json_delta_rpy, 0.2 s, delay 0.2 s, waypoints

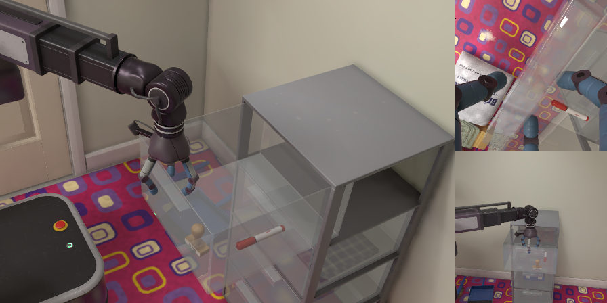R 349 -502 192, 0 0 -100, 100 0 0, 60, tips 0 -37 146, 33 19 146, -33 19 146. Camera -43 -1296 1031, 43 64 -64, 86 -51 7

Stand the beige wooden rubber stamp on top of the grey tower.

{"arm": {"position": {"x": -0.5, "y": -0.2, "z": 37.1}, "rotation": {"roll": 0.4, "pitch": 0.4, "yaw": 0.6}, "grip": 0.43, "thumb": {"thumb_x": 0.0, "thumb_y": -0.1, "thumb_z": 0.0}, "index": {"index_x": -0.4, "index_y": -0.1, "index_z": -0.1}, "middle": {"middle_x": -0.8, "middle_y": 0.8, "middle_z": 0.4}}}
